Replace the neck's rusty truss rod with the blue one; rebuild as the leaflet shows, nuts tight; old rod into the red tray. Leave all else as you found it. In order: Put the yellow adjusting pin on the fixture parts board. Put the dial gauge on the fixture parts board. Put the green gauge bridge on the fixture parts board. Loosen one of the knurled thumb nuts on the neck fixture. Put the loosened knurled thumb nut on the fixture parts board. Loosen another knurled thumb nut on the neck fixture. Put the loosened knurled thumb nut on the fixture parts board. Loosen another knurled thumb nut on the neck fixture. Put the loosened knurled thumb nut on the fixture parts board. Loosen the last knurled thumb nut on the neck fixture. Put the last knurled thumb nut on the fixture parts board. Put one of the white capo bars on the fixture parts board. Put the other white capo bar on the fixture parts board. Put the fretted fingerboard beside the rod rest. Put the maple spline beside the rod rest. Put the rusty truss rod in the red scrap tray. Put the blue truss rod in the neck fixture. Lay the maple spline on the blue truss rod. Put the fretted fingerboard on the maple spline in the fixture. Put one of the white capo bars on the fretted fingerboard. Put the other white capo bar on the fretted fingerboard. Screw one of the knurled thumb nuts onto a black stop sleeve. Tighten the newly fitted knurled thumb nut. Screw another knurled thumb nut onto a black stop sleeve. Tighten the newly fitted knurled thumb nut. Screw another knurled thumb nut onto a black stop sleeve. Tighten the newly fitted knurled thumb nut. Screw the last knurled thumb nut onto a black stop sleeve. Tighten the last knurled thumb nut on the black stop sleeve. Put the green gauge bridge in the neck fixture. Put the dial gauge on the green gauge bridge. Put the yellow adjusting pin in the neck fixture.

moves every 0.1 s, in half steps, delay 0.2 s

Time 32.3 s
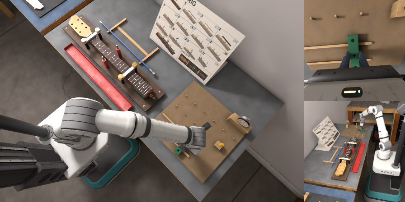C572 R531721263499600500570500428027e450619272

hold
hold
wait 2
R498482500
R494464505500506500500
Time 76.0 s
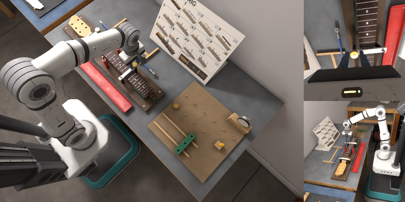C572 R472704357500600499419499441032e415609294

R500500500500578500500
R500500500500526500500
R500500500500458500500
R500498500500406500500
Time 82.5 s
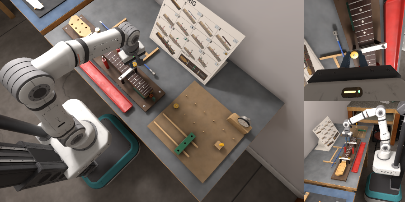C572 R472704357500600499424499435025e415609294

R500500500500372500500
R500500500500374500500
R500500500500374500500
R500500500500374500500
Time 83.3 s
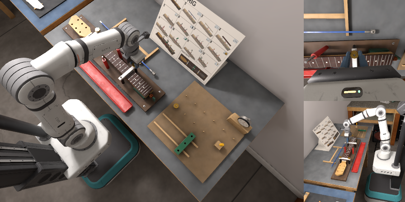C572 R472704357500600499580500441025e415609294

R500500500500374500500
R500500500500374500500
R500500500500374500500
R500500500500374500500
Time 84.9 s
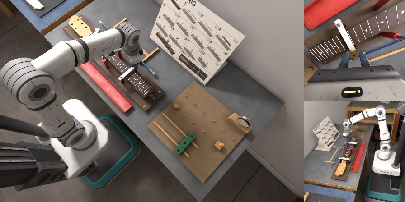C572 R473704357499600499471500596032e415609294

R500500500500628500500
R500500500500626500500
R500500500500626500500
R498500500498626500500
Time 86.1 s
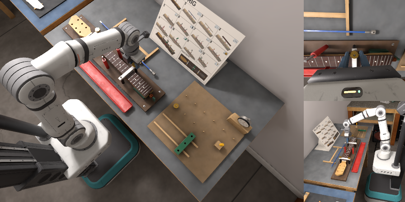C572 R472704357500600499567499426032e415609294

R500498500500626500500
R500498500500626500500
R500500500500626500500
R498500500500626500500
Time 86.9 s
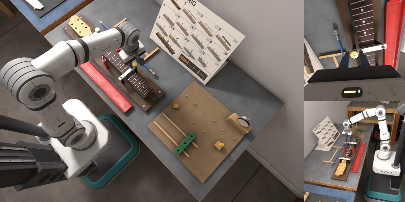C572 R472704357499600499413499450032e415609294

R500500500500534500500
hold
hold
hold
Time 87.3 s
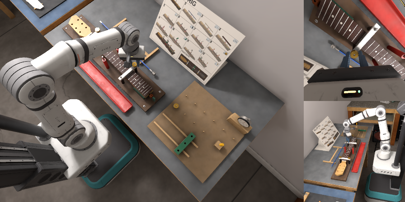C572 R473704357500600499400500506025e415609294

R500500498500500500500
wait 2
R500500498500450500500
R500500498500400500500
R500500498500374500500
R500500500500374500500
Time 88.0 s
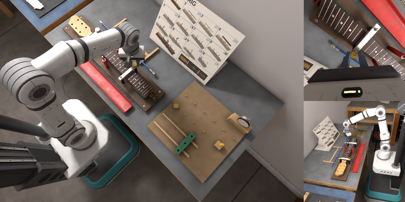C572 R472704357500600499400500495025e415609294

R500500500500372500500
R500500500500372500500
R500500500500374500500
R500500500500374500500
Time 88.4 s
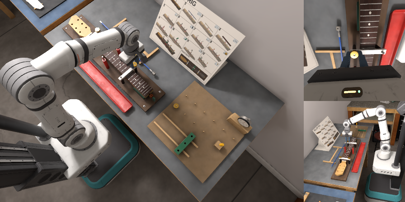C572 R472704357500600499441499419025e415609294

R502498500500374500500
R502498500500372500500
R500500500500372500500
R500500502500374500500
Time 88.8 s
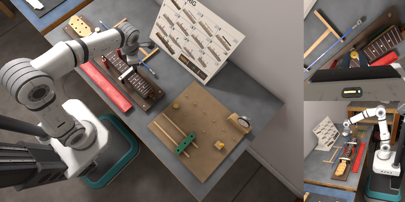C572 R472704357500600499526500403025e415609294

R500500502500374500500
R500500502500374500500
R500500502500374500500
R500500502500372500500
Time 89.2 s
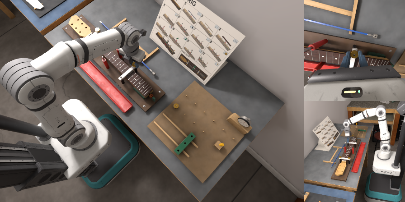C572 R472704357500600499592500460025e415609294

R500500502500372500500
R500500502500374500500
R498500502500374500500
R498500502500374500500
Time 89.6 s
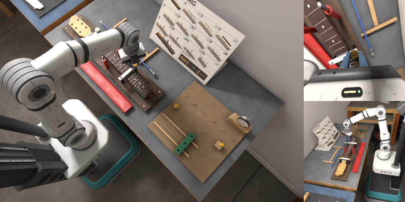C572 R473704357500600499588501547025e415609294

R498500502500374500500
R498500500500372500500
R498498500500372500500
R498498500500382500510
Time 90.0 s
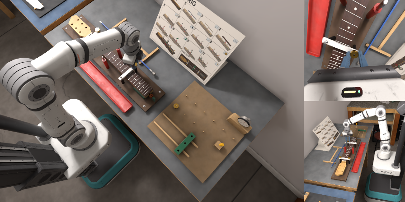C572 R473704357500600499519501598025e415609294

R498500500500422500507
R498500500500474500500
R498500500500540500500
R500498500500594500500
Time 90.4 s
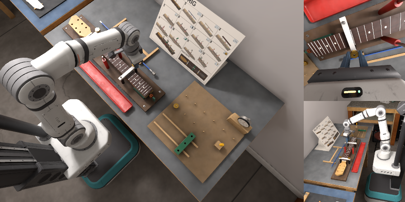C572 R473704357500600499445500583026e415609294

R500498500500622500500
R500500500500626500500
R500500500500626500500
R500500500500626500500
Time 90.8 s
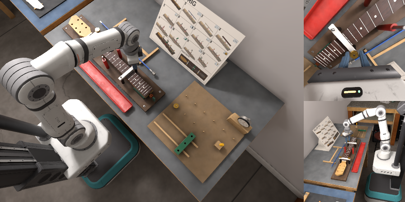C572 R472703357500600499493501600032e415609294

R500500500500628500500
R500500498500628500500
R500500498500626500500
R500498500500626500500
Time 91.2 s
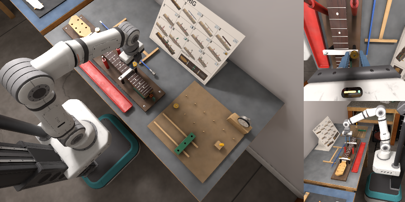C572 R472704357500600499574500568032e415609294

R500500500500626500500
R500500500500626500500
R500500500500626500500
R500498500500626500500
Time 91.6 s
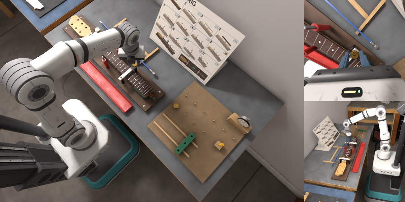C572 R472704357500600499599500485032e415609294

R500500500500626500500
R500500500500628500500
R500500500500628500500
R500500500502626500500
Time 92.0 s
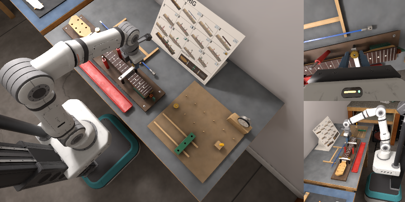C572 R472704357500600499550499413032e415609294

R500500500502626500500
R500500500500626500500
R500498500500626500500
R500500500500626500500
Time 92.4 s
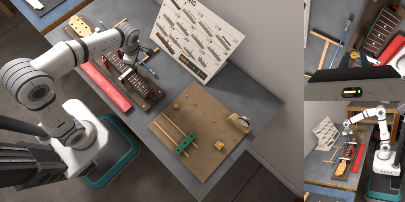C572 R472704357500600500463500407032e415609294

R500500500500626500500
R500500500500620500468
R500500500500580500500
R500498498500526500500
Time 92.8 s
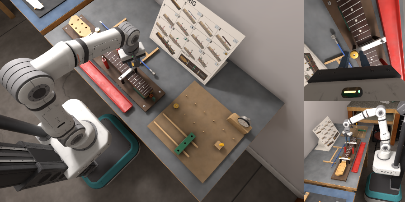C572 R472704357500600499404499471032e415609294

R500500500500458500500
R500500500500406500500
R500500500500378500500
R500500500500372500500
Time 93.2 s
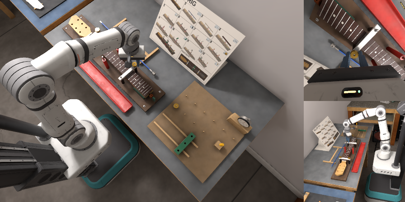C572 R472704357500600499400500494025e415609294

R500500500500372500500
R500500500500374500500
R500500500500374500500
R500500500500374500500
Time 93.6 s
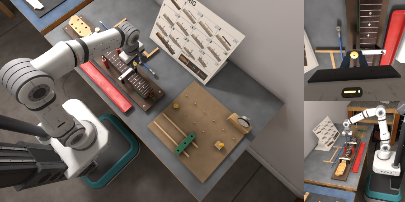C572 R472704357500600499441499419025e415609294

R500500500500374500500
R500500500500374500500
R500500500500372500500
R500500500500372500500
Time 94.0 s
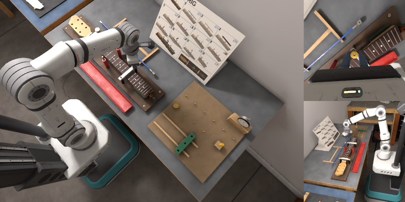C572 R472704357500600499526499403025e415609294

R500500500500374500500
R500500500500374500500
R500500500500374500500
R500500500500374500500
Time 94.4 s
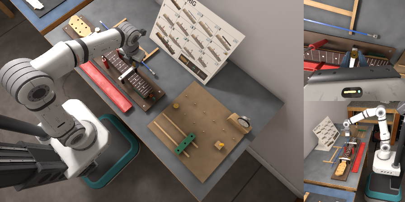C572 R472703357500600500592500460025e415609294

R500500500500374500500
R500500500500372500500
R500500500500372500500
R500498500500374500500
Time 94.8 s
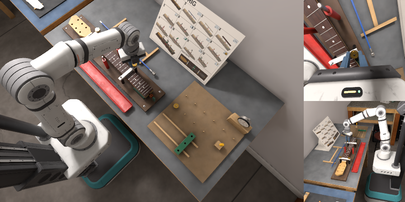C572 R473703357500600500588500547025e415609294

R500498500500374500500
R500496500500374500500
R500496500500374500500
R500494500500382500500
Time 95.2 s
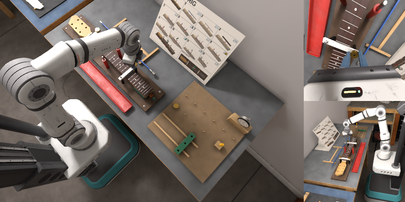C572 R473703357499600499519501598025e415609294

R498496500500422500500
hold
R500500500
hold
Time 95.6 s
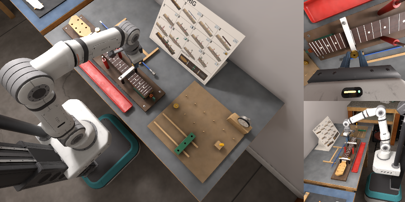C572 R473702357500600499445501584025e415609294

R500496500
R500482500
R504470498500504500500
R519468490502520500500
R538478478500542500500
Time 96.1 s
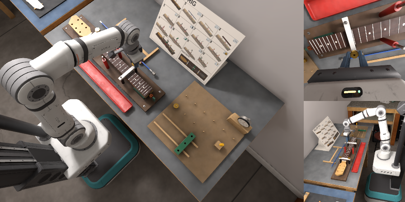C572 R472701357500600499443501582025e414608293

R559496468500566500500
R572512460500582500500
R580522455500592500500
R584524455498594498500
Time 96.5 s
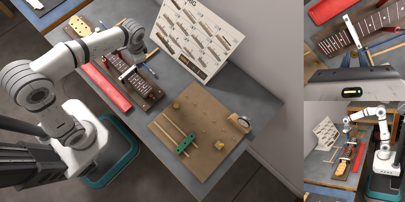C572 R479697354499600500468500595025e416609293

R584524455498594498500
R584524455500594498500
R582522453500594500500
R582522455500594500500
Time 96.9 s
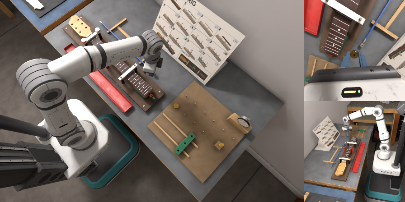C572 R496702345499600499533501595025e425611295

R582524455498594500500
R582524455498594498500
R584524455500594498500
R582522455500594498500
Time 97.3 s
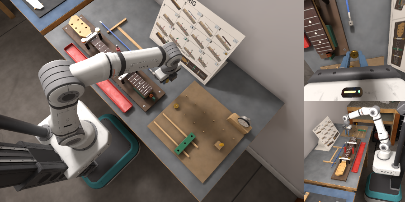C572 R513706335499600500584501553025e436615296

R578526456500590500500
R568530461500580500500
R549532473500556498500
R527530485500532498500
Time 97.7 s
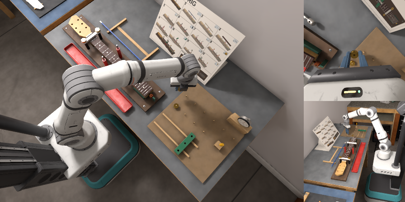C572 R530712326499600500600501490025e448621295

R510520495500514500500
R502508498500504500500
R500500500
hold
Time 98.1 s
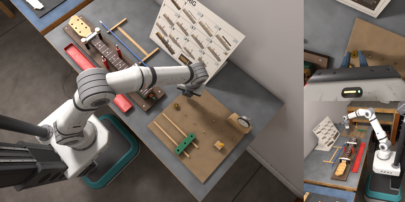C572 R537718322499600500593501462025e455625295

hold
hold
R500502500
R500506500
R500510500
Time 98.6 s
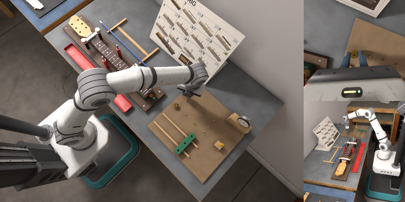C572 R537718322500600500593500463025e455625295

R500510500
R500508500
R500508500
R500510500
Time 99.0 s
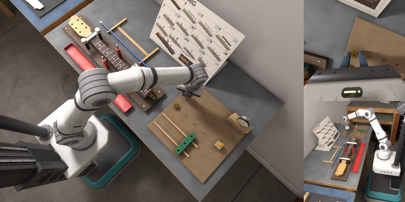C572 R537720322499600500593500463025e455625295

R500510500
R500510500
R500510500
R500508500
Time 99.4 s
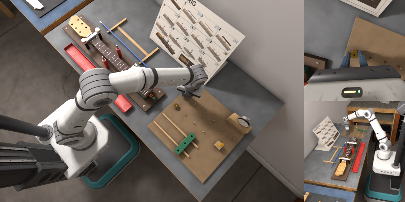C572 R537722322499600500593500463025e456625296

hold
hold
hold
R500500498500500500511
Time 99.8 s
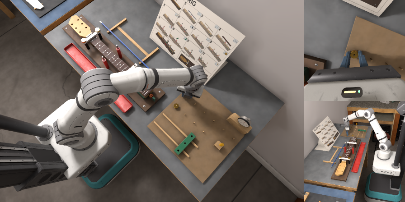C572 R537723322499600500593500463025e457626296

hold
R500498500
hold
hold
hold
